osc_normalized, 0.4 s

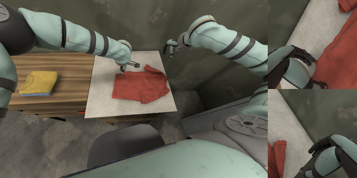R 495 -305 143, 0 0 -100, 100 10 0, 36, tips 13 15 104, 18 63 105, 4 64 105. L 514 -52 38, -20 20 -96, -95 20 24, 53, tips 13 -7 104, 18 -72 105, 3 -72 105. Base. Head -14 52. Camera 154 -20 485, 45 -15 -88, -24 -97 4

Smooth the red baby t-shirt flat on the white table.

[0.000, 0.000, 0.000, 0.000, 0.000, 0.000, 0.10, 0.000, 0.000, 0.000, 0.000, 0.000, 0.000, 0.000, 0.000, 0.000, -0.004, 0.000, -0.013, 0.006, -0.003, 0.008, -0.31, 0.000, 0.000, 0.000, 0.000, 0.000, 0.000, 0.000, 0.000, 0.000, 0.000, 0.000, 0.000, 0.000, 0.000]
